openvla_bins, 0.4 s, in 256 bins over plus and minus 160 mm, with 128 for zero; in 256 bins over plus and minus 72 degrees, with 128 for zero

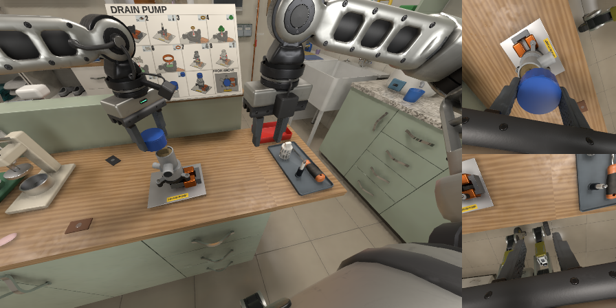R 82 -36 351, 0 72 69, 96 -19 20, 42. L -202 -40 400, 0 72 69, -45 62 -64, 58. Base. Head -20 44. Camera 473, 0 -72 -69

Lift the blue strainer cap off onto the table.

128 128 128 128 128 128 98 119 147 111 129 187 184 111 128 128 128 128 128
